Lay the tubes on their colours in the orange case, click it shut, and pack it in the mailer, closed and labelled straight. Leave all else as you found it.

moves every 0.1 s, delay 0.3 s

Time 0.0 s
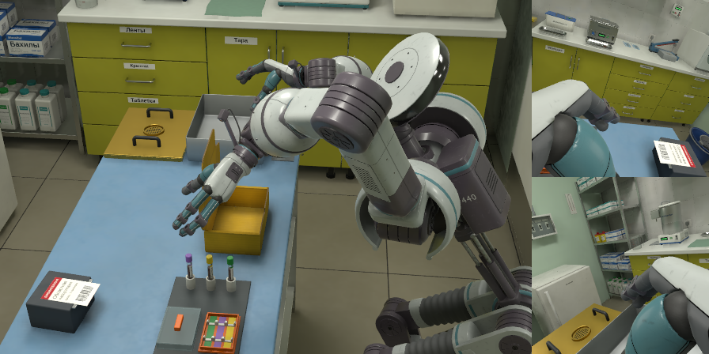C534 R488760763423563493473477594119t521486652i530630654m506630655e605788816 L454753605424565501501500600119t521513652i530370654m506370654e539662549

hold
R500499500 L500498500
R500495500e495507496 L500495500e499497498
R501489500e491511492 L501490500e499493496
R501484500e490508490 L501485499e499488496
R500480499e491502490 L500481499e499484497
R500476499e490497490 L500476500e500481497
R500472500e488495489 L500472500e503480497
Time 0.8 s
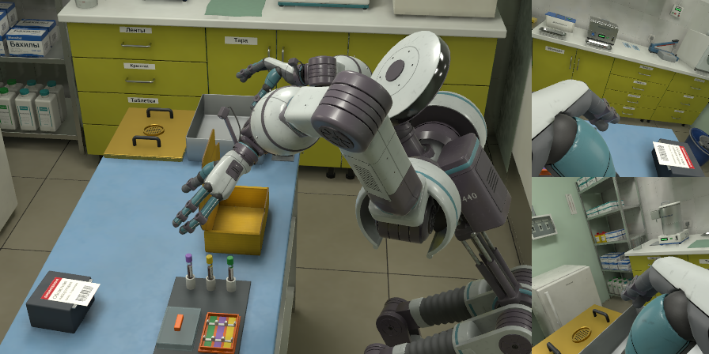C534 R488757764423563493473478594119t521486652i530630654m506630655e603791814 L454750605424565501501500600119t521513652i530370654m506370654e539660548

R500472500e488494490 L500472500e504480497
R500475500e492492491 L500475500500500501500e503480498
R500478500e495490493 L500478500e501480499
R499479500500500501500e496489493 L500478500e502480500
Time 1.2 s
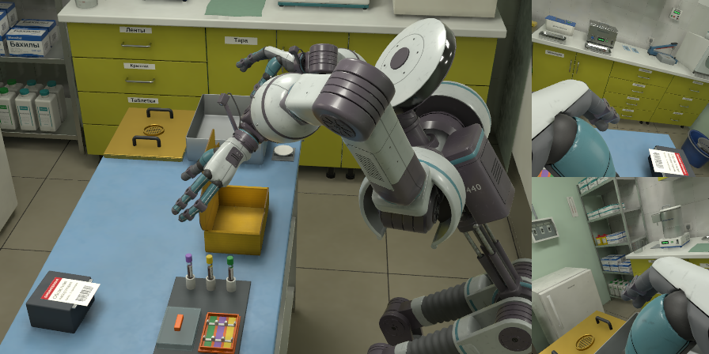C534 R489745763423563493473478594119t521486652i530630654m506630655e598789810 L454738605424565501501500600119t521513652i530370654m506370654e540652546

R500479500e496489493 L500479500e502480500
R500478500e494489493 L500478500e502480499
R500478500e494488493 L500478500e502480499
R500478500e496487493 L500479500e502480499
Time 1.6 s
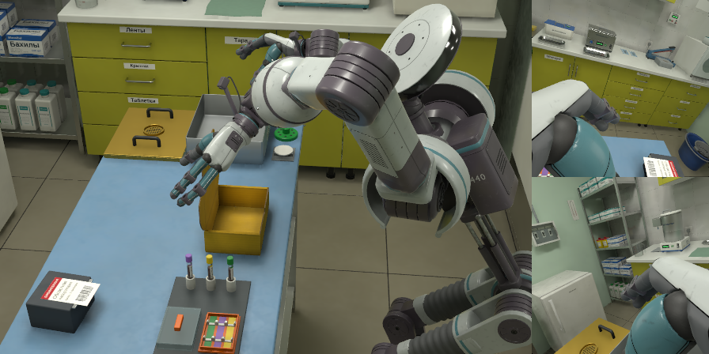C534 R488737763422563493473477594119t521486652i530630654m506630655e596784807 L454730605424565501501500600119t521513652i530370654m506370654e541643546

R500480499e497487493 L500480500e501480500
R500480500e497486493 L500479500e501479500
R500478500e496485493 L501478500e502478500
R500477500e497485493 L501478500e502478500
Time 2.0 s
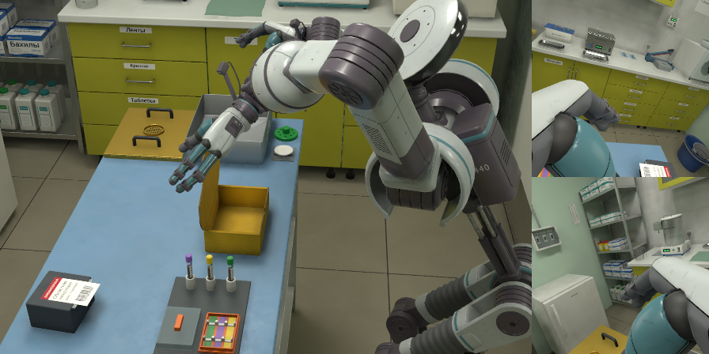C534 R488728763422562493473477594119t521486652i530630654m506630655e594779804 L454721605424565501501500600119t521513652i530370654m506370654e542635546

R501476500e497485492 L501477500e503477500
R501478500501500500500e499485492 L500478500e502477501
R500478500e499485492 L500478500e502477501
R500478500e499485491 L500478500e502477501
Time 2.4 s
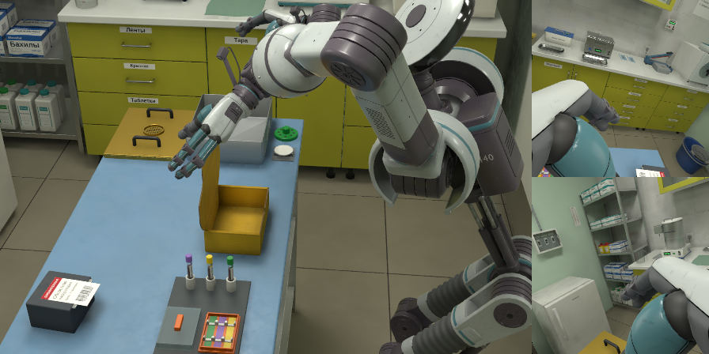C534 R488719763422562493473477594119t521486652i530630654m506630655e592773801 L455712605424565501501500600119t521513652i530370654m506370654e542626546

R500478500e500485491 L500478500501500501500e502476501
R500478499e500485490 L501478500e502475502
R500478499e500485488 L501478500500500500500e502474502
R500478500e501486487 L500478500e502474503
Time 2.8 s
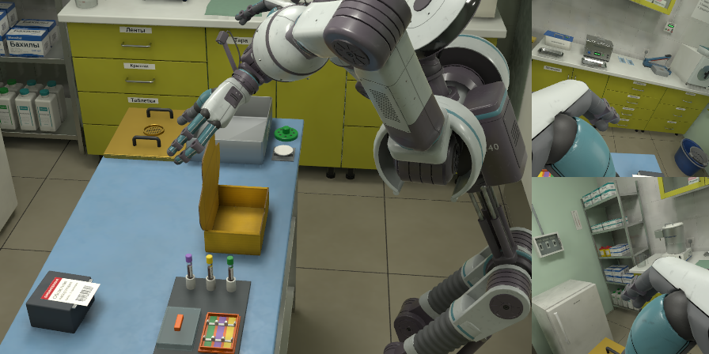C534 R489710763422562493473476593119t521486652i530630654m506630655e592767798 L455703605424564501501500600119t521513652i530370654m506370654e543617546

R500479501e501487485 L499479500e502474504
R500482500e502490484 L499482500e501475505
R499487500e506492483 L499486500e499477506
R498494500e506497482 L499492500500500499500e497481506
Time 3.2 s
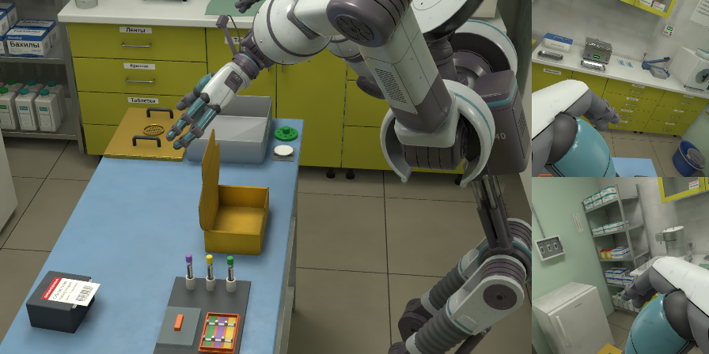C534 R489700763422562493473476593119t521486652i530630654m506630655e592761792 L455694605423564501501500600119t521513652i530370654m506370654e544606548

R498499501499501499500e501505483 L499498501e496490505
R499504501e496509487 L498503501
Re495506495 L499502500500500499500
R499498500 L500498500
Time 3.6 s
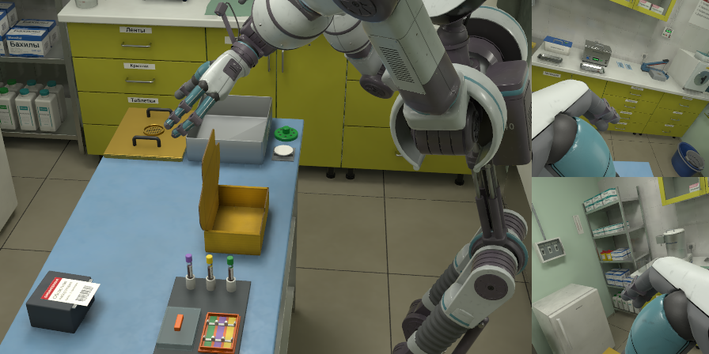C534 R488696763422563493473477593119t521486652i530630654m506630655e594760785 L454689605424565501501500600119t521513652i530370654m506370654e543598550

hold
hold
B497501502
B489504511
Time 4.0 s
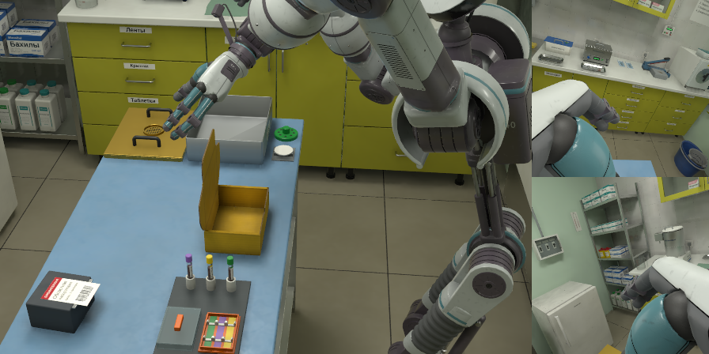C534 R488697764423563493473478594119t521486652i530630654m506630655e593761784 L454690606425566501501500600119t521513652i530370654m506370654e542599550

L500499499 B475509523
B461515536
B450519545
B443521552
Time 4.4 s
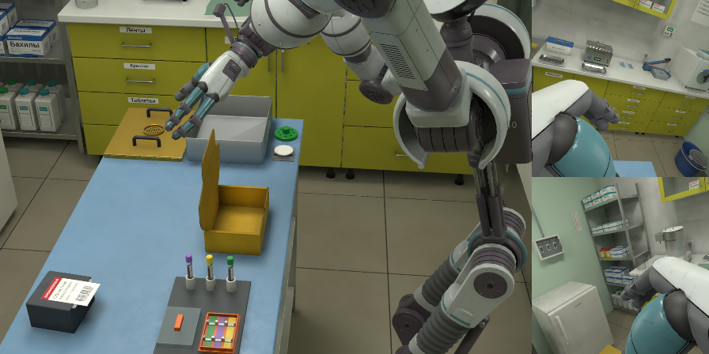C534 R486698758423564491471478593119t521486652i530630654m506630655e592761780 L457690599425566498498501600119t521514652i530370654m506370654e548599545

B439521555
B441520554
L499499505499500500500 B446518549
L498499505 B456516541
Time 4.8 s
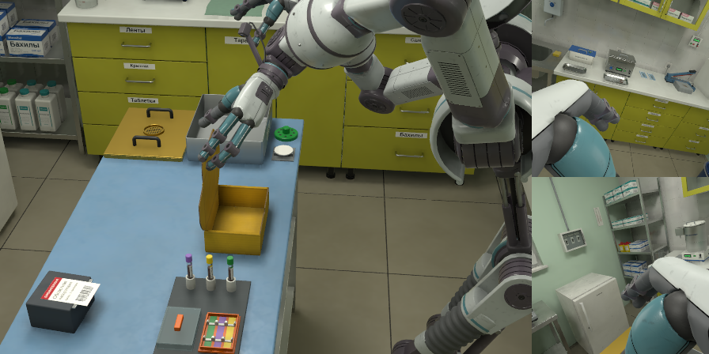C534 R490696724425563482460477589119t521486652i530630654m506630655e590761758 L480690563425565490486500599119t521514652i530370654m506370654e581599519

B467512531
B481507518
hold
hold
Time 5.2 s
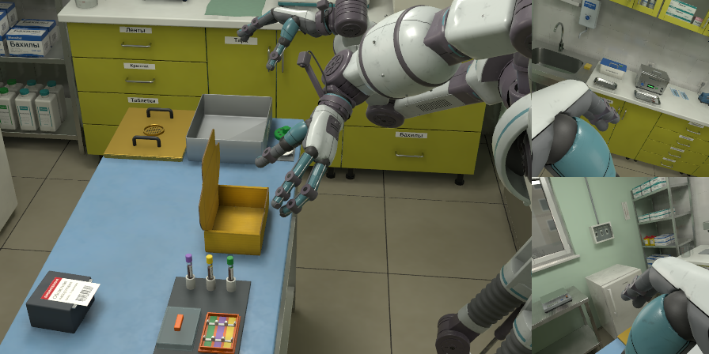C534 R498696692428563472449477583119t521486652i530630654m506630655e592761739 L509689531427565480473500596119t521514652i530370654m506370654e611599501

hold
hold
hold
hold
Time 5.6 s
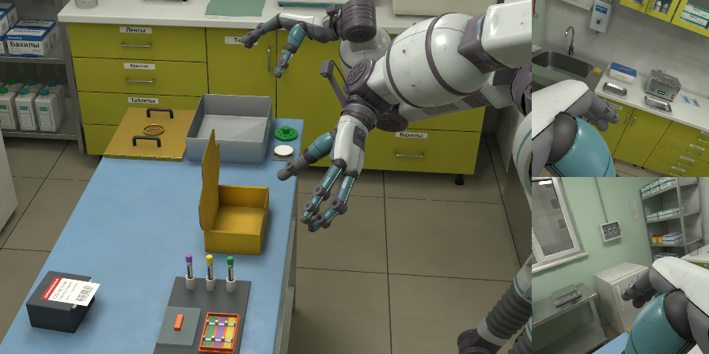C534 R498697688428563471447478582119t521486652i530630654m506630655e592761738 L512690527428565478471500596119t521514652i530370654m506370654e614599500

hold
hold
hold
hold
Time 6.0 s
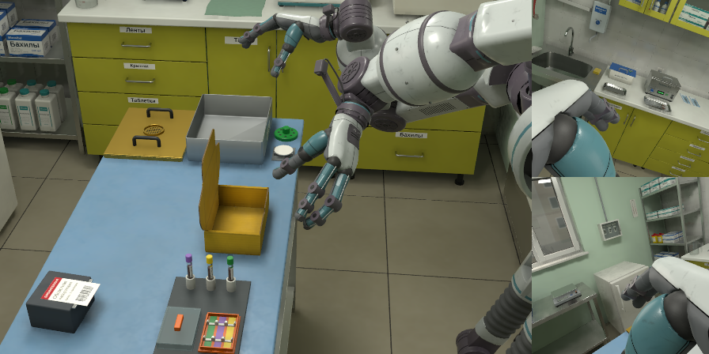C534 R499696687428563471447477582119t521486652i530630654m506630655e592761738 L514689526427565478471500596119t521514652i530370654m506370654e614599500

R500500500 L500500500
Li499500500m500506500
Li496500500m500535495
Li494500499m501565470
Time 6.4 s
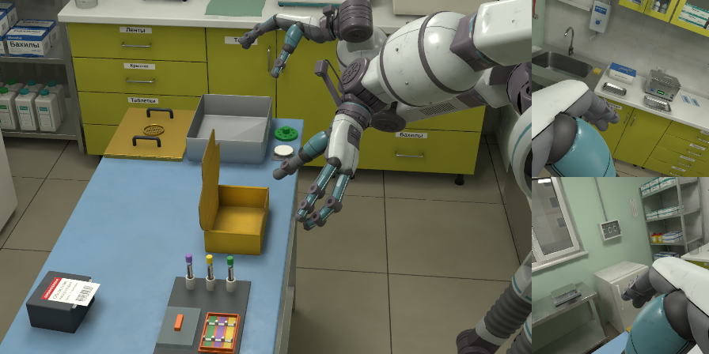C534 R498697688428563471447478582119t521486652i530630654m506630655e592761738 L512690527428565478471500596119t521514652i530370654m506370654e614599500

Li493500499m502563449
Lm503538447
Lm502513467
hold
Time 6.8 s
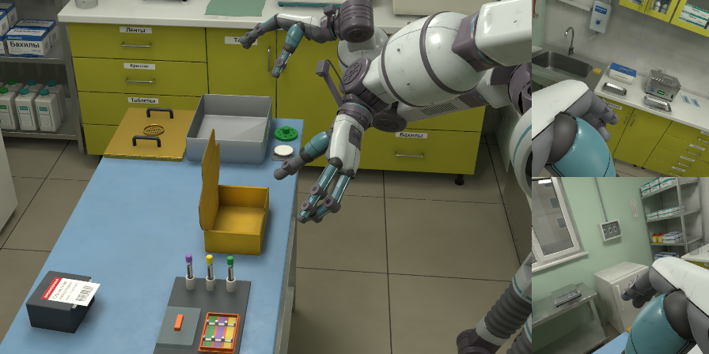C534 R498697687428563471447478582119t521486652i530630654m506630655e592761738 L513690526428565478471500596091t521514652i524371653m507433626e614599500

Lm500501496
hold
R500500500 L500500500
L500502499501500500500
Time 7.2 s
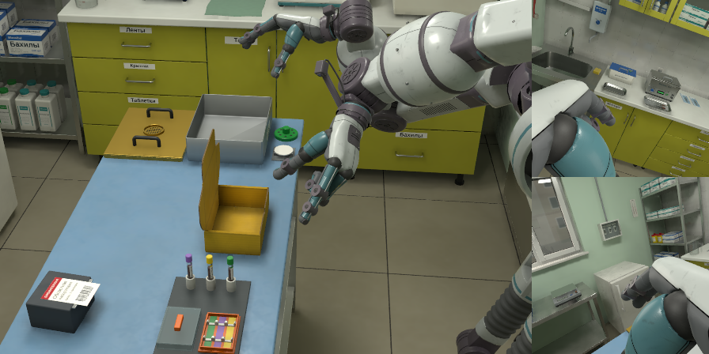C534 R498697688428563471447478582119t521486652i530630654m506630655e592761738 L513690526428565478471500596085t521514652i522370653m509446594e614599500

L501504498503499500500
L502507497506498500500e504503494
L503509497509497501500e506503492
L504512497511497501500e507505488
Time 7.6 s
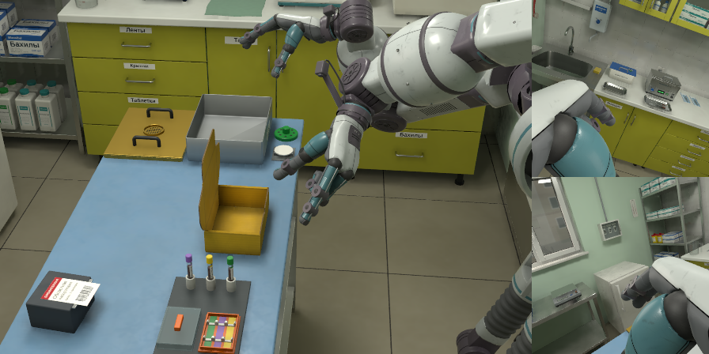C534 R498697688428563471447478582119t521486652i530630654m506630655e592761738 L513690526428566479471499596085t521514652i522370653m508446593e614599499

L505514497513496501500e508507485
L505517496516495501500e508509483
L505519497518494502500e510511480
L505520499521493502500e512512478
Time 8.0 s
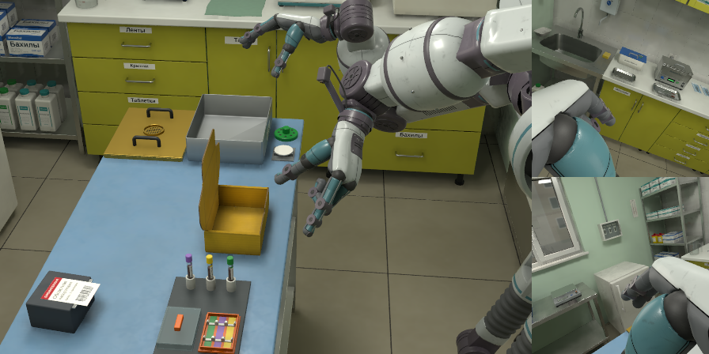C534 R498697688428563471447478582119t521486652i530630654m506630655e592761738 L514695525428567485467484593085t521514652i522370653m508446593e616601495

L506524501523492502500e511516476
L506522504525491502500e514517473
L507522507527490502500e514520473
L506522509530488502500e515522471
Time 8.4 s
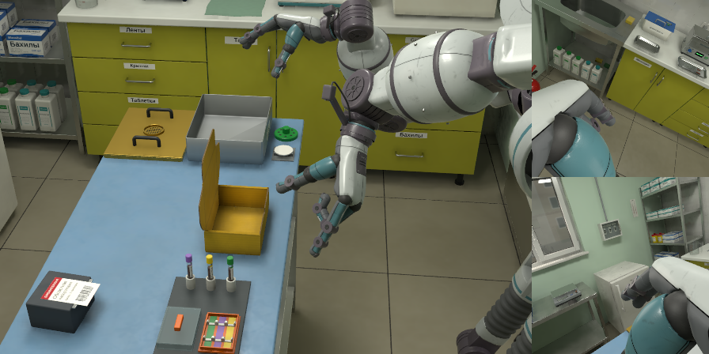C534 R498697687428563471447478582119t521486652i530630654m506630655e592761738 L516704525426567497459458581085t521514652i522370653m508446593e620606487

L506521512532487503500e516525470
L504519516533486503500e515528469
L503517519535485502500e514532469
L501514521537483501500e514535469
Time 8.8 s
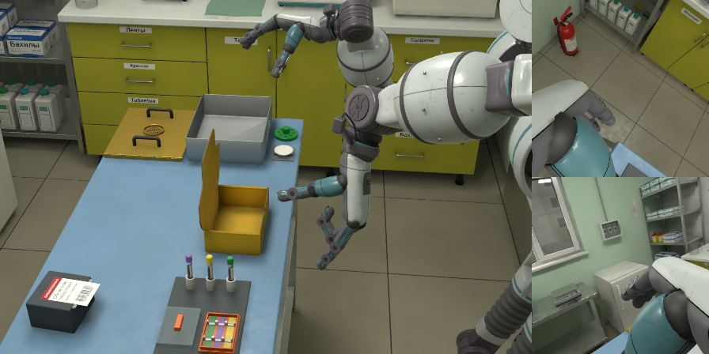C534 R498697687428563470447478582119t521486652i530630654m506630655e592761738 L519714530422561513450425544085t521514652i522370653m508446593e626615476

L499508523539482501500e514538469
L497504524540481500500e513541469
L495500524542481499500e511545470
L492497523543480498500e509548472
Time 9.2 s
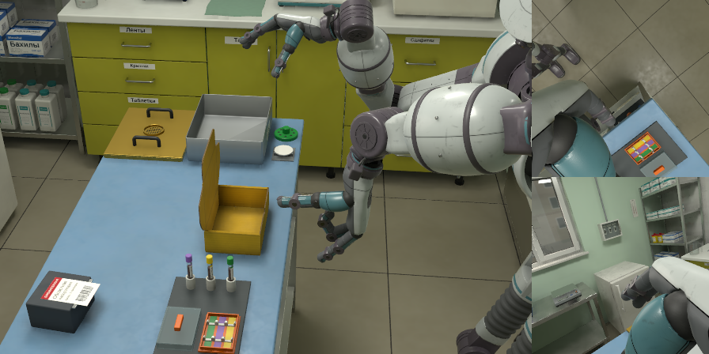C534 R498697687428563470447478582119t521486652i530630654m506630655e592761738 L519718540416549522447416487085t521514652i522370653m508446593e631628464

L489492522543479497500e508551473
L487490520544479495500e506554475
L485487516545479494500
L483485512545479493500
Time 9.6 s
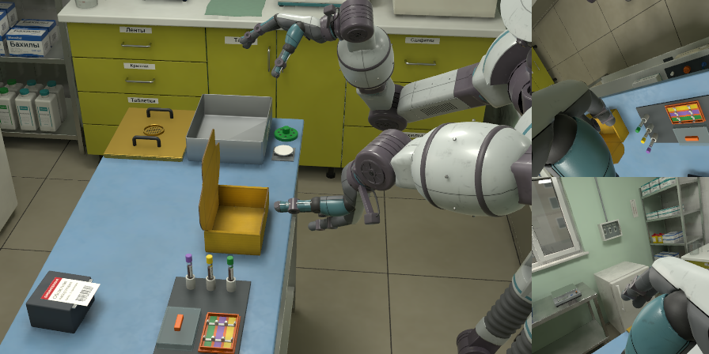C534 R498697687428563471447478582119t521486652i530630654m506630655e592761738 L515716549411539522458444429085t521514652i522370653m508446593e635644453

L482485508545479492500
L481487505545479491500
L480490502545479489500
L478494499545480488500
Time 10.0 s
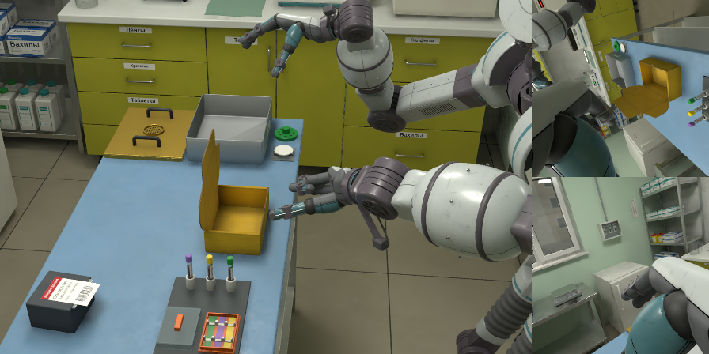C534 R498697687428563471447478582119t521486652i530630654m506630655e592761738 L509711553409537518479496402085t521514652i522370653m508446593e635665446

L478498497544481487500
L478503496542482486500
L479508496541483485500
L480514497539483485500e483554505
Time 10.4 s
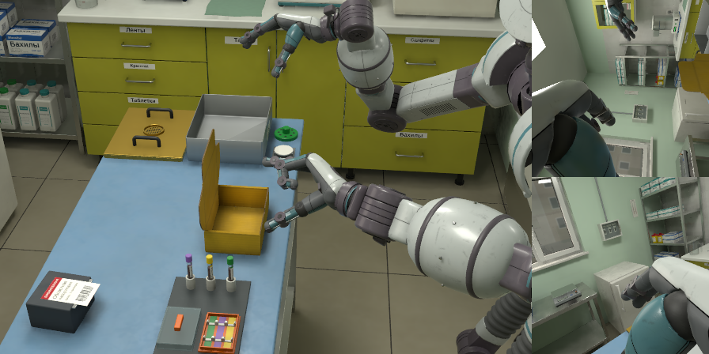C534 R498697688428563471447478582119t521486652i530630654m506630655e592761738 L501708553411543517511556418085t521514652i522370653m508446593e633688443

L481518499538484484500e481550508
L483522502535485483500e479546510
L486528505533486482500e478545513
L489531508531486482500e478542514
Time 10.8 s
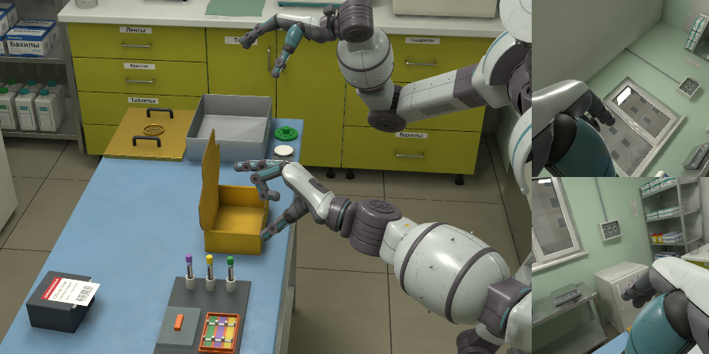C534 R498696687428563471447477582119t521486652i530630654m506630655e592761738 L493713552418551524542584465085t521514652i522370653m508446593e626708444

L491531511529487482500e478538516
L494534514526488482500e477536517
L497534517523489482500e477533518
L500534520521490482500e477530518
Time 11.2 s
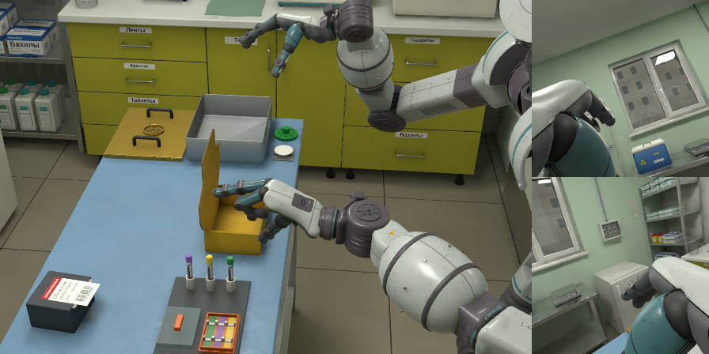C534 R498697687428563471447478582119t521486652i530630654m506630655e592761738 L488726555427559534566574512085t521514652i522370653m508446593e617725450

L502531522519491483500e478526519
L504530522516491484500e479523519
L505528522513492485500e480520518
L507526522512493485500e481518517
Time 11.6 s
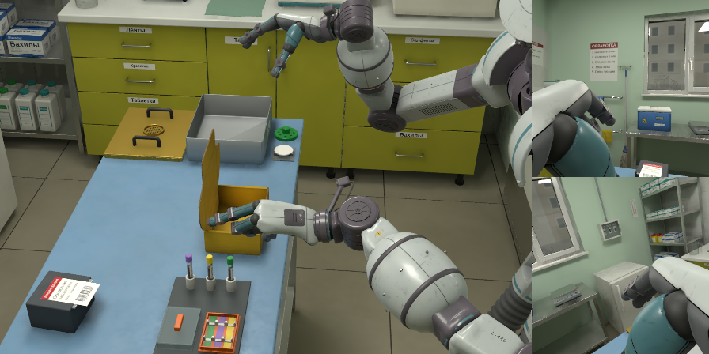C534 R498697687428563471447478582119t521486652i530630654m506630655e592761738 L489741564438564545578544545085t521514652i522370653m508446593e609737457

L508524521510494486500e482517516
L508519520508495488500e484514515
L508518518507496489500e486511514
L507514516506497491500e488509512
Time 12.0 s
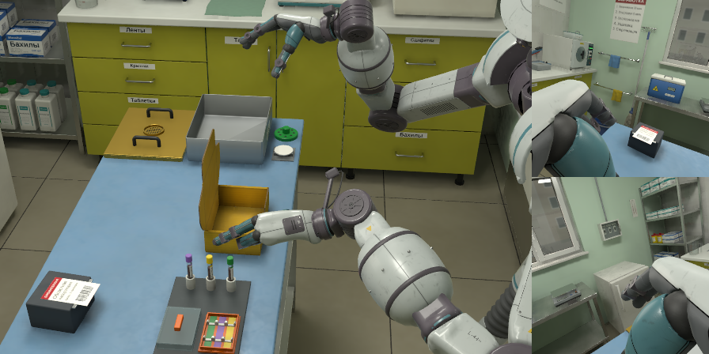C534 R498697687428563471447478582119t521486652i530630654m506630655e592761738 L491751572445567550579522557085t521514652i522370653m508446593e601745464

L507513514504497492500e489508510
L507511512503498493500e491506509
L505507509502498495500e493504507
L503505505502499496500
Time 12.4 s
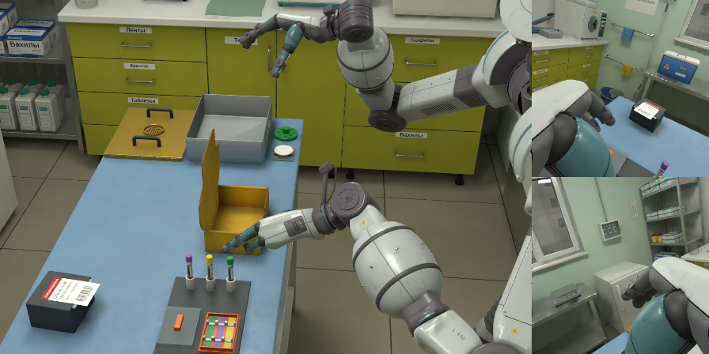C534 R498697687428563471447478582119t521486652i530630654m506630655e592761738 L495758580453570554578505562085t521514652i522370653m508446593e596749469

L502503503
hold
hold
hold
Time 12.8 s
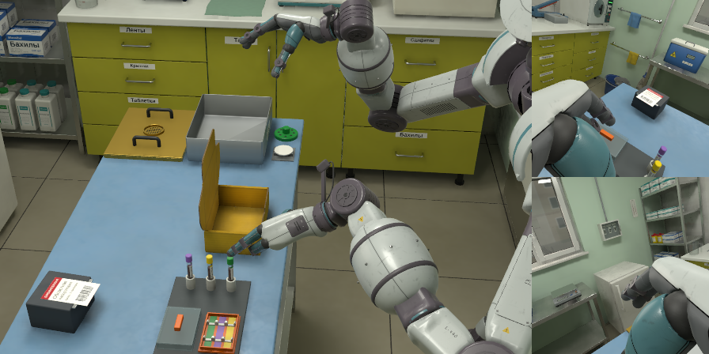C534 R498697688428563471447478582119t521486652i530630654m506630655e592761738 L496760582455570555577500564085t521514652i522370653m508446593e594751471

Lt500497501i500510502
Lt500494501i500514502
Lt500491501i500515501
Lt500490500i500512500
Lt500489500i500510500
Lt500489500i500510500
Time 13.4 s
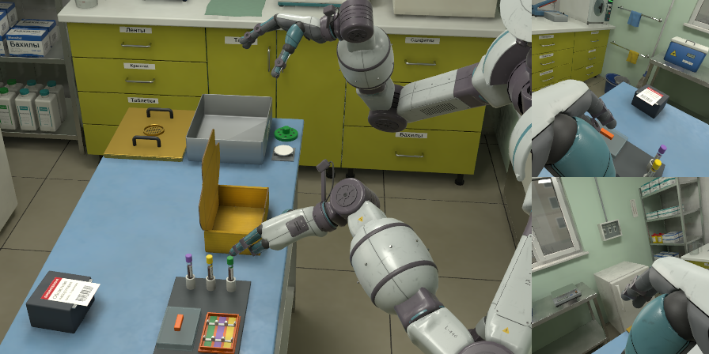C534 R498697687428563471447478582119t521486652i530630654m506630655e592761738 L497760582455571555577500563072t522508653i522384654m508446593e594751471

Lt500489500i500511500
Lt500489500i500511500
Lt500489500i500511500
Lt500489500i500505500
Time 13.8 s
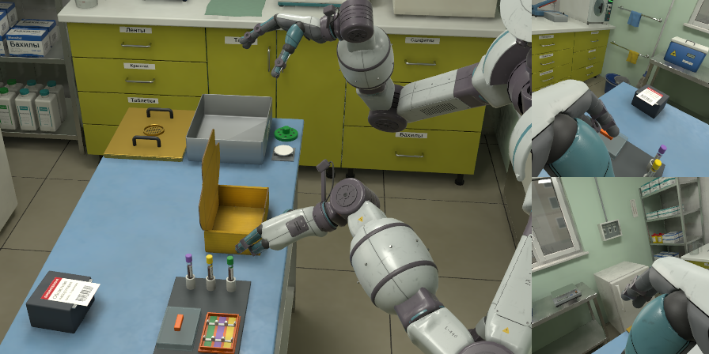C534 R498697687428563471447478582119t521486652i530630654m506630655e592761738 L497760582455571555577500563055t522496653i522396654m508446593e594751471

Lt500489500i500504500
Lt500490500i500503500
Lt500496499i501508499m500500499
Lt500502500i499500500m500499500
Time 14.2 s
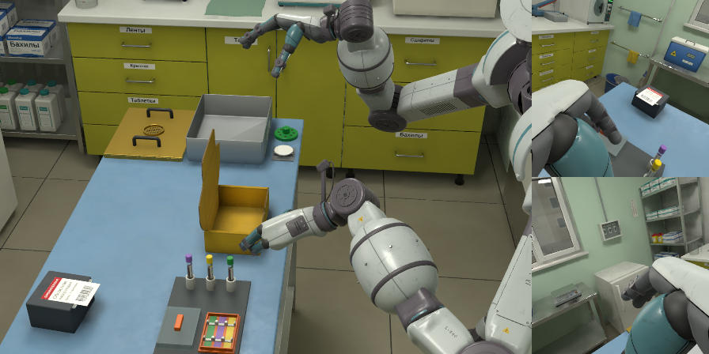C534 R498697687428563471447478582119t521486652i530630654m506630655e592761738 L497760582455571555577500563036t522483653i522406654m508446593e594751471

Lt500500501i500500501
Lt500496500i500502500
Lt501483497i502516497m500500497
Lt500498500i500501500m500501500
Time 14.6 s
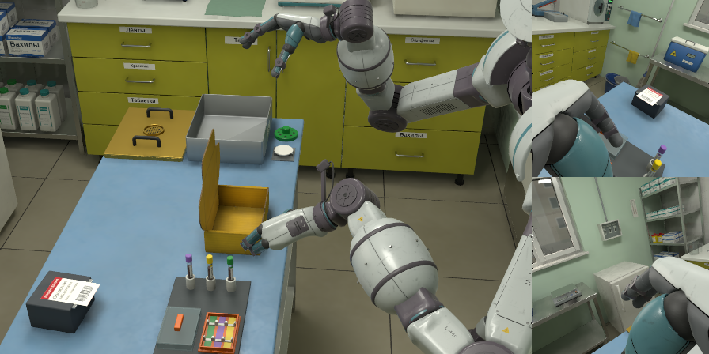C534 R498697687428563471447478582119t521486652i530630654m506630655e592761738 L497760582455571555577500563030t522478653i522409655m508445593e594751471

Li499495501m500500501
Lm500500502
hold
Li500499500
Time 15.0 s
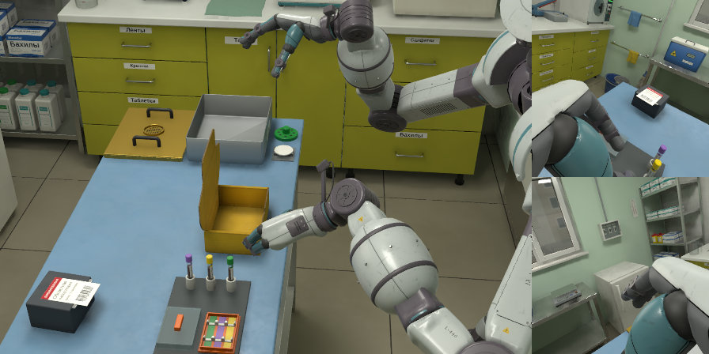C534 R498697687428563471447478582119t521486652i530630654m506630655e592761738 L497760582455571555577500563024t522473653i522411655m508446593e594751471

hold
L497505503
L491516507
L485529512
L481537516e493521519
L480537517e492519519
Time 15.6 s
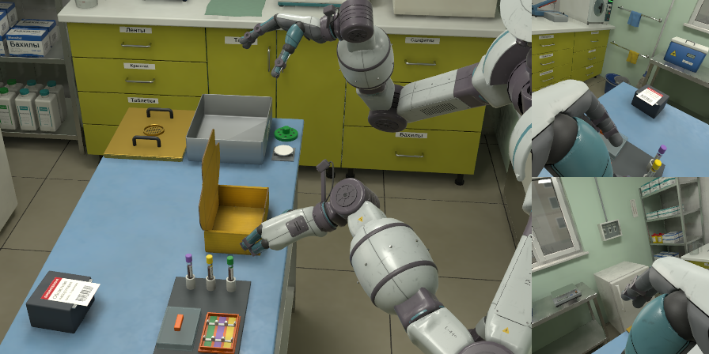C534 R499697687428563471447478582119t521486652i530630654m506630655e592761738 L496761583455571555577500563026t521474653i522410655m508446593e594752473

L484530513
L490519508
L496509504499500500500
hold
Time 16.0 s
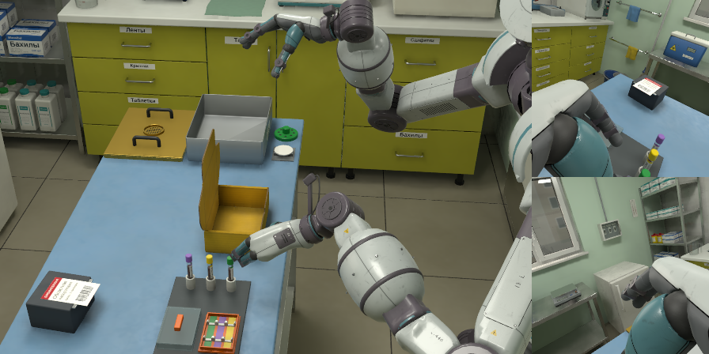C534 R498697688428563471447478582119t521486652i530630654m506630655e592761738 L487777589455571555577500563026t521474653i522410655m508446593e591760480

L500499500
hold
L498503502t500496500i500504500
L494509507t500494500i501506500
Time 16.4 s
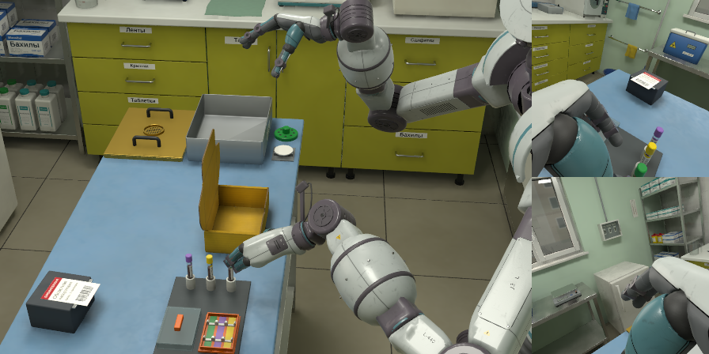C534 R498697687428563471447478582119t521486652i530630654m506630655e592761738 L486779590455571554577500563026t521474653i522410655m508446593e591762481

L491514511t500494500
L489517513t500495500i501506500
L489517513t500495500i500505500
L490516512t500496500i500505500
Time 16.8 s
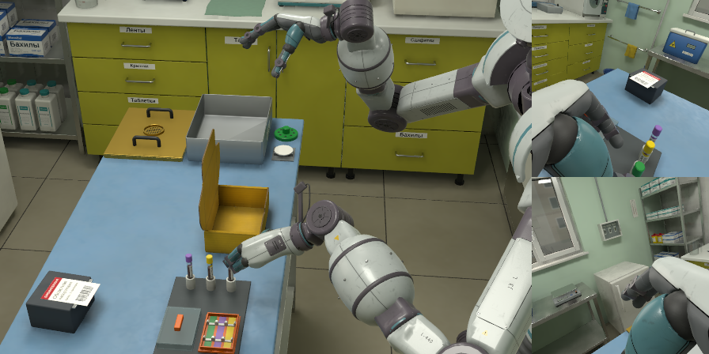C534 R498697687428563471447478582119t521486652i530630654m506630655e592761738 L484782593456571554577500563019t522469653i523415655m508446593e590764484

L493511509t499496500i500505500
Lt500495500i501505500
L499501501t500495500i501505500
Lt500495500i501505500e499497498
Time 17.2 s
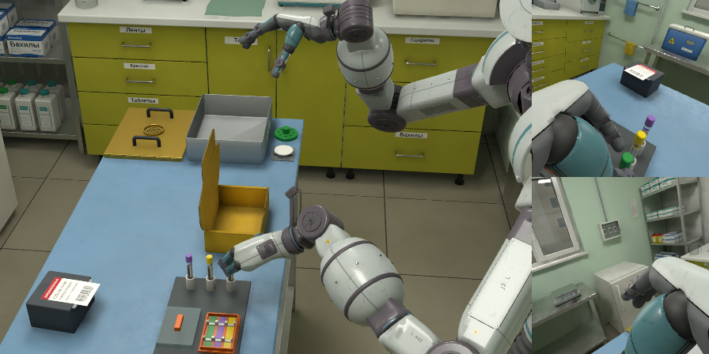C534 R498697688428563471447478582119t521486652i530630654m506630655e592761738 L480788598456571554578500563010t521464654i523421655m508446593e588768490

L500500500t500495500i500505500
Lt499495500i500505500
Lt500496499i500504499
Lt501492497i502508497m500500497
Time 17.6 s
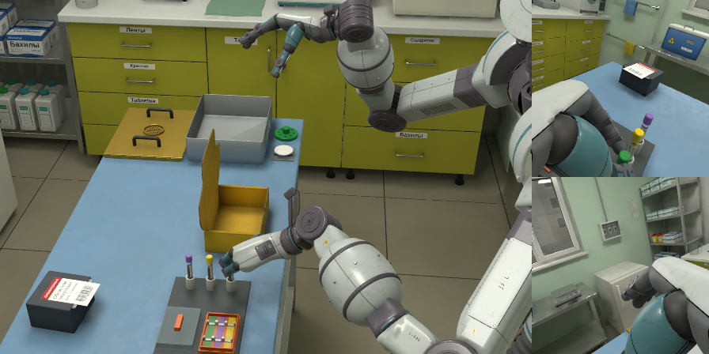C534 R498697687428563471447478582119t521486652i530630654m506630655e592761738 L480788598455571554577500563003t522459654i524426655m508446593e587768490

Lt501488496i502512496m500501496
L500494500i502511496
L500481500t501488496i501512496m500500496
L499471498499501500500i502512496m500500496
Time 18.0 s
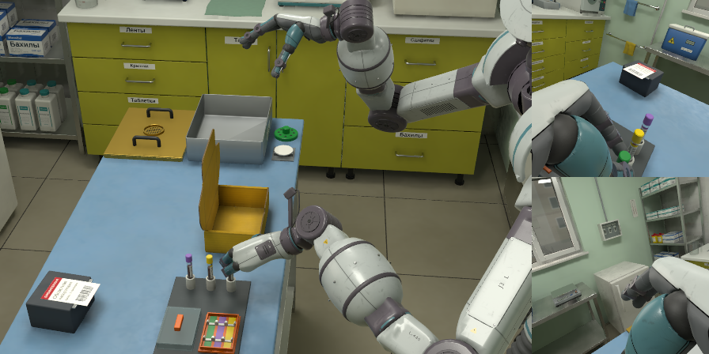C534 R498697687428563471447478582119t521486652i530630654m506630655e592761738 L480788598455571554577500563001t521458653i524427655m508446590e587768490

L498470496495504499500m500500496e486481494
L496478492488507497500m500500496e482475493
L493488488482509494500e480472493
L491495486479511493500m500500496e481471495
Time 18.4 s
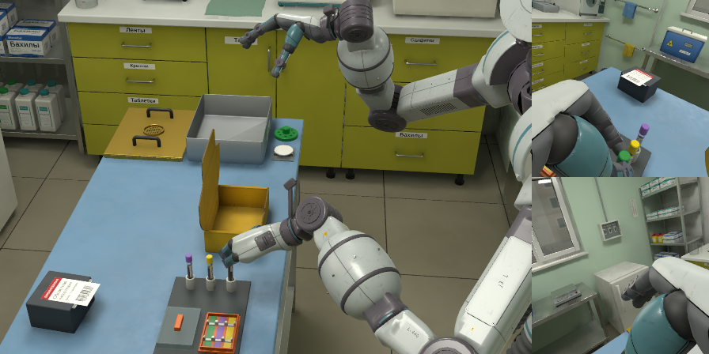C534 R499697688428563471447478582119t521486652i530630654m506630655e592761738 L480778597458574552579503561001t521458653i524428655m509446585e584764489

L491499485477512493500
L491500485477513493500m500499497
L492501486477513493500
L492503486477513493500
